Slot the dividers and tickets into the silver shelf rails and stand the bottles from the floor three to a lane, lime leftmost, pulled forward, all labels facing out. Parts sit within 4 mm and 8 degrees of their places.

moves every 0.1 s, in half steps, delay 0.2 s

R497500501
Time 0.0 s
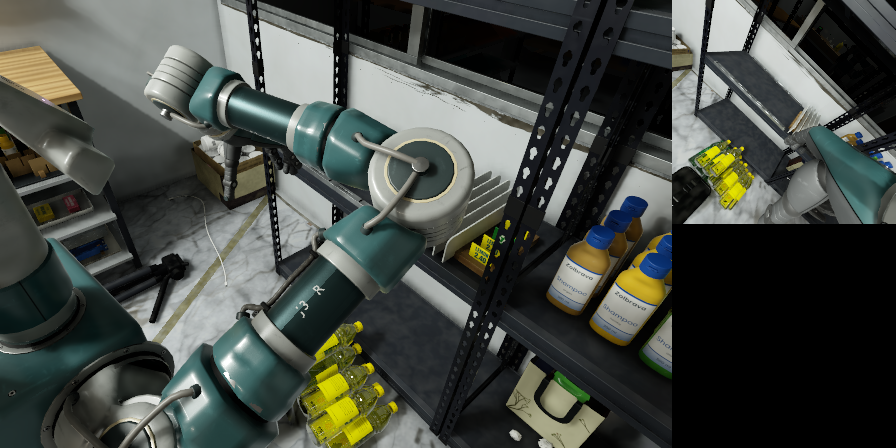C540 R469601397500600500566500575096t515488623i521606624m504606625r487607622l472604602e521561332

hold
Ri501500500r500489501l500498501
Ri502500500m501500500r500458494l502476507
Ri502500500m502500500r502437467l506446496
Rm502500500r503451448l507440468
Rl505463455
Rl501490465
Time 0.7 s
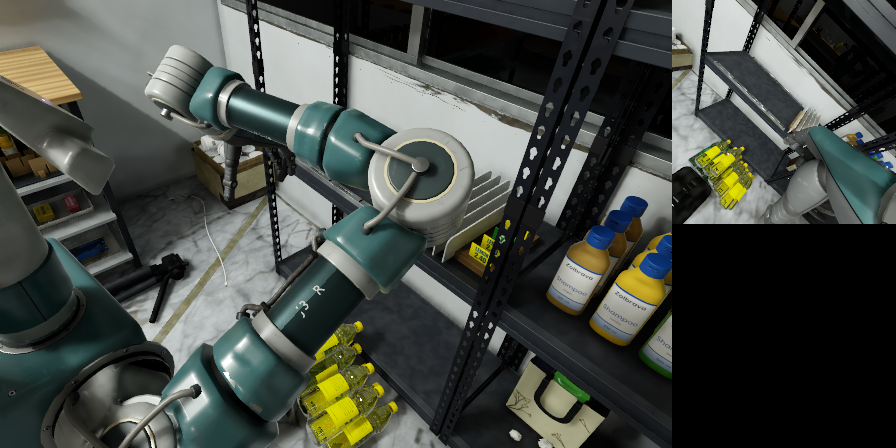C540 R469601397500600500566500575096t515488623i523605624m505606625r489549601l476561605e521561332

Rl500500486
Ri500498501r500500495l500501494
R496492491500498507500t500506501i500491501m500494500e512498484
R494482475503492518500t500511501i500486501m500488500e527502465
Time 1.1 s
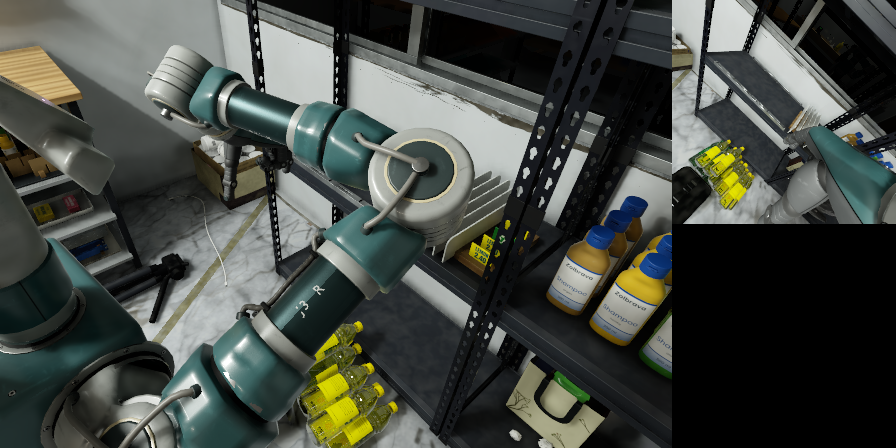C540 R469601397500600500566500575096t515488623i523606624m506606625r490540571l478538563e521561332

R494470459508486535500t500512501i501488500m500488500e550520446
R495460446509482547500t500513500i501490500m500488500
R500456437510480554500t500512500i500489500m500488500
R502456434510478559500t500513500i500489500m500488500
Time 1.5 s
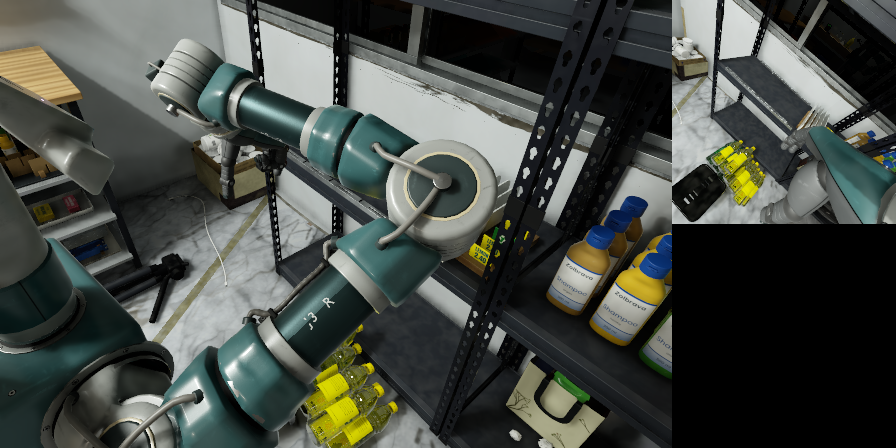C540 R467596391481598504559508580078t515500624i524591626m506594625r490540566l479539560e530565321

R505458436511478560500t500513500i500489500m500488500
R510460436511480560500t500511500i500488500m500488500
R515460435511480560500t500510500i500487500m500488500
R521462433511480560500t500509500i500488500m500488500
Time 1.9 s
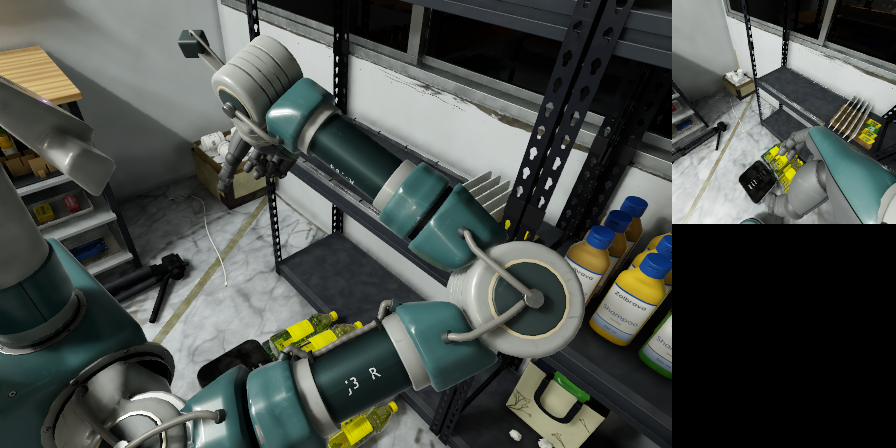C540 R466586377442581506539521589047t515516624i524577626m506579625r490540566l479539560e543582303

R526464432511480560500t500510500i500494500m500489500
R531464430512480563500t500509500i500496500m500495500
R535464428512480563500t500504500m500497500e495586393
R541466426512482563500i500498499
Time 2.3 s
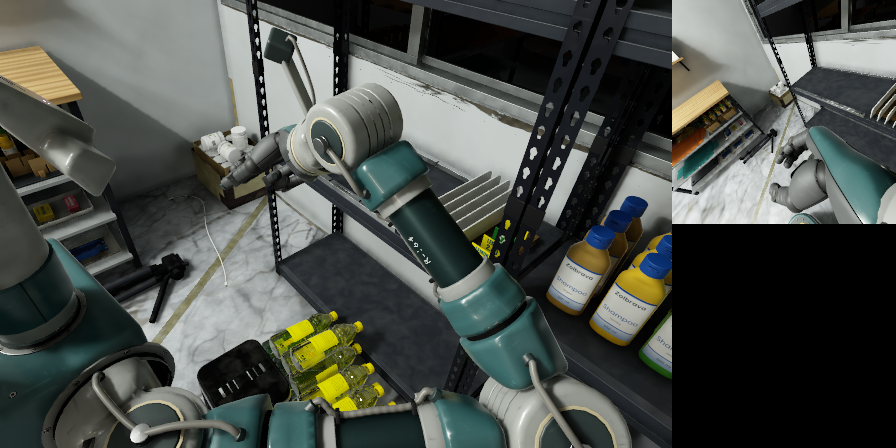C540 R469578364415553503518525595024t515526625i524564626m506565626r490540566l479539560e547597287

R546466425511482560500t500505499i499496499m500496499r500500499l500500499
R553466425511482560500t500501500i499500500m500499500r500501500l501500500
R557468427511484560500i500501500
R555472430510486554500t500499500
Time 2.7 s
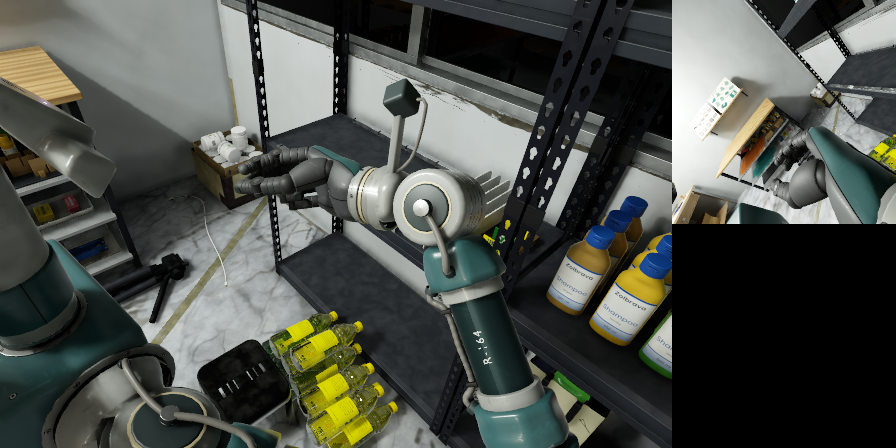C540 R479568345400505492493516598013t515532624i523560625m506561625r490540566l478539559e542617260

R557474431510486550500m500501500
R561474431508488549500
R564476431508488549500r500499500
R568474427508488549500
